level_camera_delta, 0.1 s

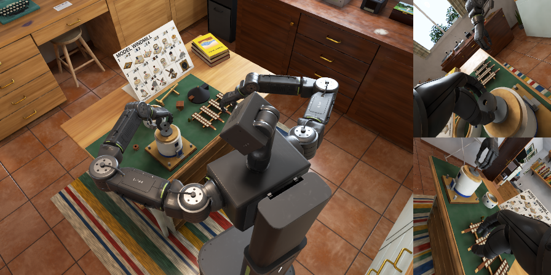R 67 1064 966, 0 100 0, -99 0 16, 23, tips 12 21 105, 20 57 106, 5 58 106, -8 34 55, -18 33 49. L -219 1023 852, 3 100 3, -69 4 -72, 38, tips 13 -12 104, 20 -62 105, 6 -63 105, -9 -34 48, -18 -34 44. Base. Camera 1226, -3 80 60, 100 3 0

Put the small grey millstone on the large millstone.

R500500500500500500499t500500500i500500500l500500500 L499513500500500500485t501486498i500506499m500507498r500500500l500500500 B500500500
